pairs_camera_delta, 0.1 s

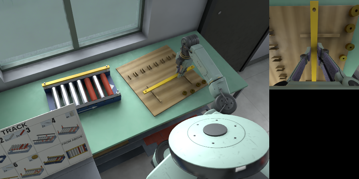R 267 -100 1353, -6 58 82, 55 70 -45, 17. Base. Camera 1083, 5 -58 -81

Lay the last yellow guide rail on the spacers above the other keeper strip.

position x=-5 y=-24 z=-39 rotation rx=+0.0 ry=-0.1 rz=+0.0 grip=-9 | base forward=+0 left=+0 turn_left=+0.0
